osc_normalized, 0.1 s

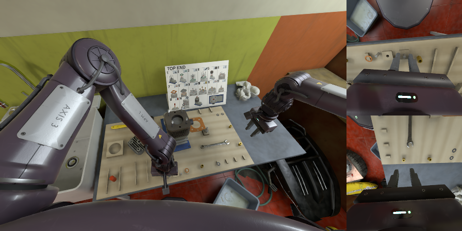R 481 -361 942, 0 0 -100, 95 31 0, 30. L 290 47 817, 0 0 -100, -8 100 0, 22. Base. Head 3 52. Camera 131 1 1495, 61 3 -79, 5 -100 0

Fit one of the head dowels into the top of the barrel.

[0.000, 0.000, 0.000, 0.000, 0.000, 0.000, 0.45, 0.000, 0.000, 0.000, 0.000, 0.000, 0.000, 0.99, 0.000, 0.000, 0.000, 0.000, 0.000]
